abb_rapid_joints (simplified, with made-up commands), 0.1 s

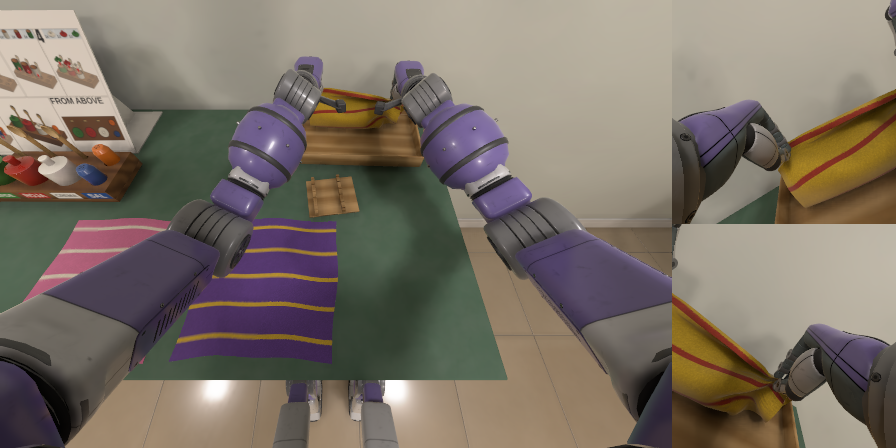R joints 74 20 -38 73 -3 -43 44, 761 -159 103, 56 -2 -83, 83 -3 56, 0, tips 15 31 124, 21 45 124, 3 43 124, -13 47 122. L joints 73 1 -27 67 -13 -43 34, 765 49 111, 57 -2 -82, -82 3 -57, 0, tips 13 -44 122, 17 -51 125, 3 -44 123, -12 -47 121. Torso joints 410. Base. Head 0 60. Camera 160 0 453, 50 0 -87, 0 -100 0
T_ROB_R: MoveAbsJ [74.4,20.0,-37.5,73.1,-2.6,-42.8,44.4], v10, fine, tool0;
T_ROB_R: g_MoveTo 0.0;
T_ROB_R: Set_thumb [14.9,30.6,124.0];
T_ROB_R: Set_index [20.5,45.1,123.8];
T_ROB_R: Set_middle [3.3,43.5,123.6];
T_ROB_R: Set_ring [-12.7,46.8,121.5];
T_ROB_L: MoveAbsJ [73.1,1.2,-27.4,67.1,-13.5,-42.8,34.2], v10, fine, tool0;
T_ROB_L: g_MoveTo 0.0;
T_ROB_L: Set_thumb [13.5,-43.7,121.7];
T_ROB_L: Set_index [17.3,-51.2,124.7];
T_ROB_L: Set_middle [3.3,-43.7,123.4];
T_ROB_L: Set_ring [-12.5,-47.2,121.2];
Set_torso [409.9];
Set_base [0.0,0.0,0.0];
Set_head [0.0,60.0];

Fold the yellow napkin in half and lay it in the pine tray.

T_ROB_R: MoveAbsJ [72.2,20.8,-37.1,75.6,-3.6,-43.4,45.1], v100, fine, tool0;
T_ROB_R: Set_thumb [17.7,58.8,112.9];
T_ROB_R: Set_index [19.4,31.4,117.1];
T_ROB_R: Set_middle [4.5,38.0,120.4];
T_ROB_R: Set_ring [-12.6,46.6,121.5];
T_ROB_L: MoveAbsJ [71.4,2.1,-28.3,69.5,-13.5,-43.7,35.0], v100, fine, tool0;
T_ROB_L: Set_thumb [17.9,-62.9,112.3];
T_ROB_L: Set_index [19.4,-37.1,118.5];
T_ROB_L: Set_middle [5.2,-38.8,120.9];
T_ROB_L: Set_ring [-12.4,-47.6,121.2];
Set_base [0.1,0.0,0.0];
